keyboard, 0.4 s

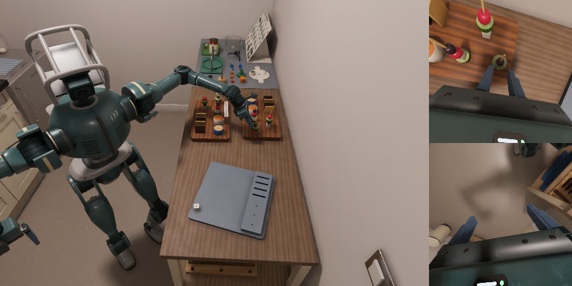R -580 778 332, 0 100 0, 72 0 70, 110. L 197 911 1097, 51 86 -1, -4 1 -100, 31. Base. Camera 1011, 0 70 72, 100 0 0

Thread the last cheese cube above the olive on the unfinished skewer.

L> a65 r11 s53 q1 z6
